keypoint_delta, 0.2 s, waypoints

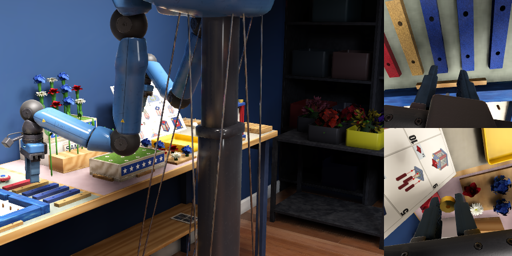R -248 413 2392, -22 97 0, 71 16 -68, 24. L -529 519 1660, -6 100 1, 59 4 -81, 33. Base. Camera 1425, 0 21 98, 100 0 0

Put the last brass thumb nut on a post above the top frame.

R593482536512498513476494543 L500501501 B500500500
